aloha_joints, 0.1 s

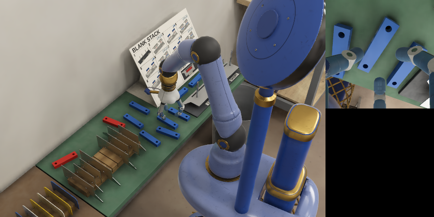R joints 8 17 -19 125 8 39 70, 387 -150 57, -1 -1 -100, -20 -98 1, 50, tips 0 -33 147, 28 16 147, -28 16 147. Torso joints 516. Base. Camera -226 1026 1379, 34 -63 -70, -88 -47 -1
[0.132, 0.303, -0.327, 2.179, 0.138, 0.684, 1.219, 0.35, 0.000, -0.033, 0.147, 0.028, 0.016, 0.147, -0.028, 0.016, 0.147, 0.516, 0.000, 0.000, 0.000]

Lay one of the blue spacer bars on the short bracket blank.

[0.141, 0.329, -0.318, 2.180, 0.152, 0.658, 1.203, 0.35, 0.000, -0.033, 0.147, 0.029, 0.017, 0.147, -0.029, 0.016, 0.147, 0.516, 0.000, 0.000, 0.000]
